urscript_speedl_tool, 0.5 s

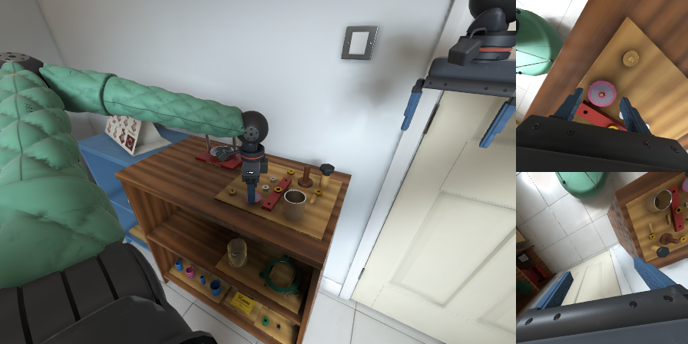R 349 150 376, 0 100 0, -74 0 68, 110. L -17 409 526, 0 100 0, 7 0 100, 67. Camera 1260, 0 54 84, 100 0 0

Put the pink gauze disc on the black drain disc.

speedl(in_tool([0.000, 0.000, 0.000, 0.00, 0.00, 0.00]), a=5) # right
rq_move(0) # right
speedl(in_tool([0.000, 0.000, 0.010, 0.00, 0.00, 0.00]), a=5) # left
rq_move(99) # left
